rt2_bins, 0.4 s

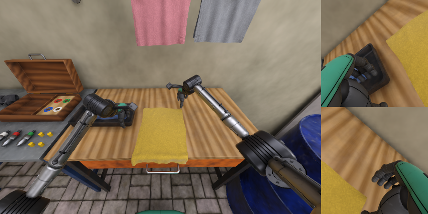R 676 -128 879, -1 0 -100, 100 1 -1, 60, tips 15 10 124, 21 84 125, 4 85 125, -12 85 121, -27 86 110. L 502 177 904, 2 -1 -100, -100 0 -2, 56, tips 15 -13 124, 21 -83 125, 4 -84 125, -13 -85 122, -27 -84 111. Base. Head 0 34. Camera 140 0 1311, 75 0 -66, 0 -100 0

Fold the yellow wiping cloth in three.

0 128 127 121 128 128 128 97 128 128 128 128 128 128 128 128 128 128 128 128 127 129 128 169 100 122 128 131 128 95 128 131 128 128 127 128 128 128 128 128 128 128 128 128 128 128 128 128 128 128
